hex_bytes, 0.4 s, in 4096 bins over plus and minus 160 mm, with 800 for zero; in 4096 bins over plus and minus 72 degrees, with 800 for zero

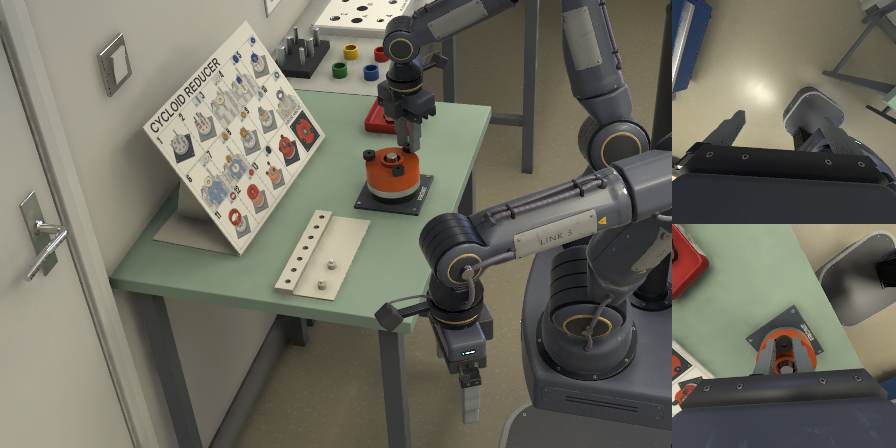R 42 1088 1662, 0 100 0, 67 0 -74, 23. L 69 986 928, 0 100 0, -19 0 98, 110. Base. Camera 1186, -6 61 79, 100 9 0

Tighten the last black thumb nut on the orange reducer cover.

800800800800800800B26800800800800800800000800800800
